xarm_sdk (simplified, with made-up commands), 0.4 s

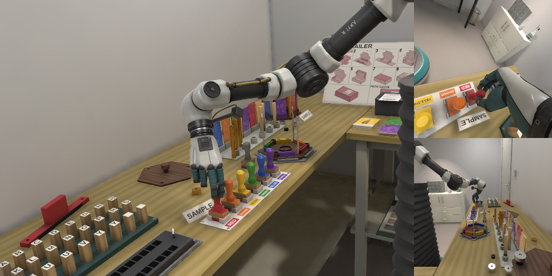R 443 -442 87, -1 0 -100, 56 83 -1, 17, tips 15 29 125, 24 61 126, 6 62 126, -10 40 66, -22 39 59. Base. Camera 1051 299 546, -60 -74 -32, -75 65 -10
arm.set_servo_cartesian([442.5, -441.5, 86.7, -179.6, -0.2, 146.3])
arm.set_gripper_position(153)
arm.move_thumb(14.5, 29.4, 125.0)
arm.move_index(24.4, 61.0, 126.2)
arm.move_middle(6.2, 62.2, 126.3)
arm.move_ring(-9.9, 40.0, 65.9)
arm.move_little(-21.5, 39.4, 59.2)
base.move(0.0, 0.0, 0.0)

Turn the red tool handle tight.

arm.set_servo_cartesian([440.5, -441.4, 83.7, -179.5, -0.1, 109.5])
arm.set_gripper_position(0)
arm.move_thumb(18.5, 56.5, 114.4)
arm.move_index(21.4, 48.7, 121.0)
arm.move_middle(5.3, 50.3, 120.3)
arm.move_ring(-9.9, 40.0, 62.9)
arm.move_little(-20.4, 39.4, 55.8)
base.move(0.0, -0.1, 0.0)
